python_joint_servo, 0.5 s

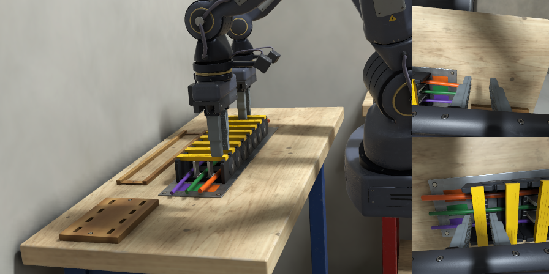R joints -19 31 -16 105 -16 48 16, 451 -186 63, 0 0 -100, 1 100 0, 29. L joints 20 8 9 114 -25 57 2, 366 321 121, 0 0 -100, 1 100 0, 29. Torso joints 504. Base. Camera 42 1360 421, 31 -92 -25, -95 -30 -8
right.servo_j([-0.326, 0.544, -0.283, 1.828, -0.280, 0.833, 0.285])
right.gripper.move(0.029)
left.servo_j([0.343, 0.135, 0.149, 1.987, -0.440, 0.996, 0.030])
left.gripper.move(0.029)
torso.move(0.504)
base.move(0.000, 0.000, 0.000)

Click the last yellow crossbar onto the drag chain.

right.servo_j([-0.376, 0.316, -0.298, 1.915, -0.314, 0.978, 0.286])
